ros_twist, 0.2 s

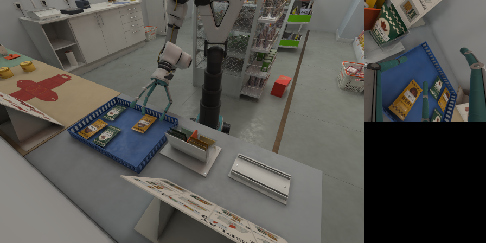R 561 -222 147, 75 -17 -64, 9 -93 35, 132, tips 0 -63 200, 95 55 195, -39 23 200. Base. Camera 1068 83 617, -71 -21 -68, -26 97 -3

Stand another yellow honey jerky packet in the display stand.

twist: {linear: {x: 0.000, y: -0.188, z: -0.110}, angular: {x: 0.15, y: 1.00, z: 0.18}}
gripper: {position: 0.132}
thumb: {thumb_x: 0.000, thumb_y: 0.000, thumb_z: 0.000}
index: {index_x: 0.000, index_y: 0.000, index_z: 0.000}
middle: {middle_x: 0.000, middle_y: 0.000, middle_z: 0.000}
cmd_vel: {linear: {x: 0.000, y: 0.000}, angular: {z: 0.00}}
